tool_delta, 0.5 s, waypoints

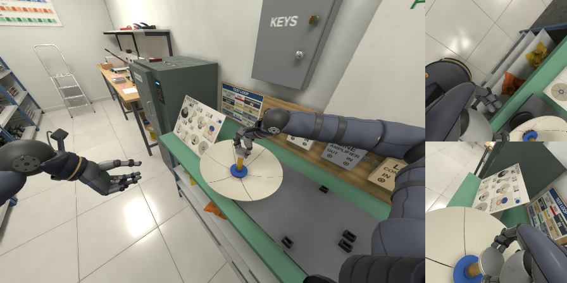R 122 390 448, -2 100 1, -40 -2 92, 45, tips 15 15 124, 23 75 125, 5 75 125, -10 43 56, -22 42 51. L -246 351 306, 82 29 48, 31 -95 5, 41, tips 15 -19 125, 23 -75 126, 7 -75 125, -10 -40 66, -21 -39 60. Base. Camera 1469, 0 61 79, 100 0 0

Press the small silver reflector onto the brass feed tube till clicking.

R500500500499500500521t500487499i500513500m500514500r500498504l500498504 L499500500500500500499t500500500r500500500l501500499 B500500500
